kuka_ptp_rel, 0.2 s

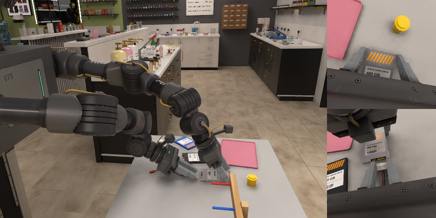R joints 85 -9 -117 77 -60 -59 -4, 660 37 19, 87 -1 -50, -1 -100 0, 23. L joints 86 -6 -109 37 -53 -11 -45, 773 49 18, 53 0 -85, -1 -100 0, 69. Torso joints 716. Camera 688 -707 524, -15 93 -34, 99 15 -3

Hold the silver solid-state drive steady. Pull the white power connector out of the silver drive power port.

R: PTP_REL {A1 -1.06, A2 0.20, A3 1.90, A4 2.23, A5 -4.62, A6 -2.40, A7 3.23}
R: GRIP(0.0)
L: PTP_REL {A1 0.01, A2 0.03, A3 0.01, A4 0.07, A5 -0.02, A6 -0.03, A7 0.03}
L: GRIP(59.1)
